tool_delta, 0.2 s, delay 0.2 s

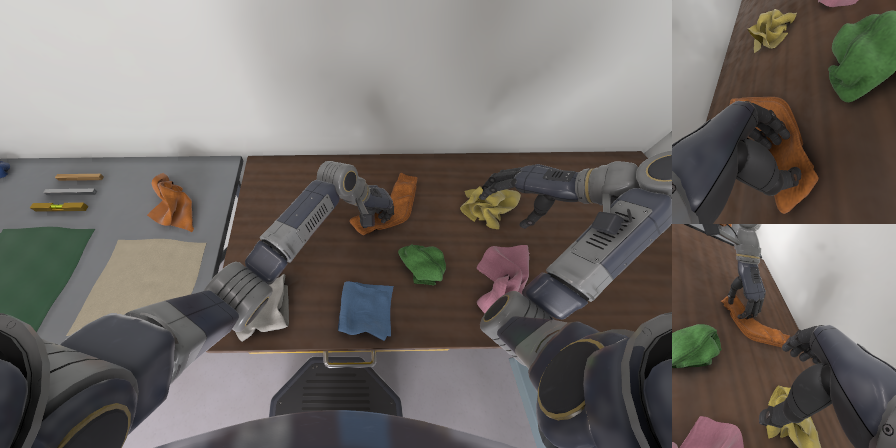R 368 485 350, -11 99 10, -72 -15 68, 85, tips 15 -3 124, 21 97 125, 4 97 125, -13 97 122, -28 96 106. L 108 649 422, -3 100 -1, -92 -3 -39, 40, tips 15 -19 124, 21 -74 125, 4 -74 125, -13 -75 121, -28 -77 110. Base. Head 0 57. Camera 1469, 0 84 54, 100 0 0

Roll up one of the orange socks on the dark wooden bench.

R500500500t500500500i500500500m500500500r500501500l500502500 L500500505500500500501t500500500i500500500m500500500r500500500l500500500
